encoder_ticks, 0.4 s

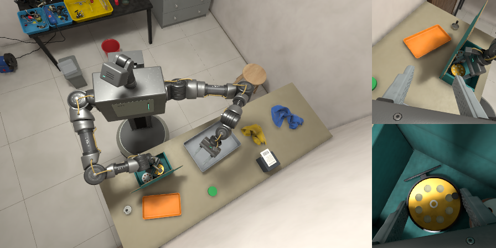R joints 78 2 -103 101 -59 -30 -54, 449 79 23, 23 33 -91, 82 -57 0, 78. L joints 116 79 -97 129 -52 15 -82, 471 308 328, 44 -60 -67, -81 -59 0, 60. Torso joints 734. Base. Camera 595 48 1367, -30 21 -93, 22 97 14
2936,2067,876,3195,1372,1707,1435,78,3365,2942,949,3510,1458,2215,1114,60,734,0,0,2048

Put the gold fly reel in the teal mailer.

2935,2071,877,3195,1377,1711,1430,93,3365,2943,949,3510,1458,2215,1114,60,734,0,0,2048
